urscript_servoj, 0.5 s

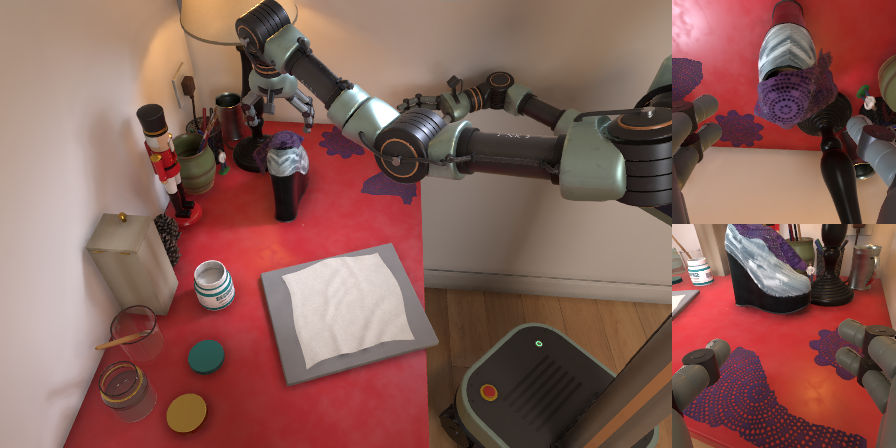R joints 22 -7 68 71 -64 5, 629 32 120, 40 90 -19, 91 -41 0, 80, tips 0 -49 145, 12 48 147, -12 48 147. L joints 64 18 50 20 -108 -144, 688 373 251, 16 -16 -97, 71 71 0, 95, tips 0 57 145, 12 -56 147, -12 -56 147. Torso joints 681. Camera -47 835 889, 52 -43 -74, -64 -77 0
servoj([0.3873, -0.1264, 1.1797, 1.2421, -1.1133, 0.0900]) # right
rq_move(94) # right
set_thumb([0.000, -0.049, 0.145]) # right
set_index([0.012, 0.048, 0.147]) # right
set_middle([-0.012, 0.048, 0.147]) # right
servoj([1.1188, 0.3199, 0.8766, 0.3510, -1.8791, -2.5068]) # left
rq_move(62) # left
set_thumb([0.000, 0.057, 0.145]) # left
set_index([0.012, -0.056, 0.147]) # left
set_middle([-0.012, -0.056, 0.147]) # left
set_torso([0.681])

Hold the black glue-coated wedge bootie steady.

rq_move(93) # right
servoj([1.0767, 0.2856, 0.7363, 0.3286, -1.6992, -2.5367]) # left
rq_move(61) # left
set_thumb([0.000, 0.058, 0.145]) # left
